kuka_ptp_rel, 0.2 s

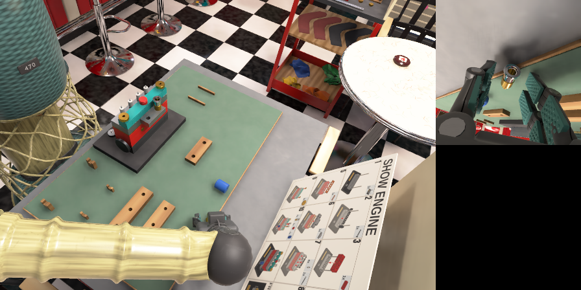R joints 102 23 62 66 145 78 79, 860 -34 40, -36 43 -83, -76 -65 0, 47. Torso joints 560. Base. Camera 970 -282 724, -27 54 -80, 82 56 10

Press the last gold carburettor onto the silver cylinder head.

PTP_REL {A1 -0.12, A2 -0.08, A3 0.01, A4 -0.21, A5 0.02, A6 0.09, A7 -0.12}
GRIP(7.4)
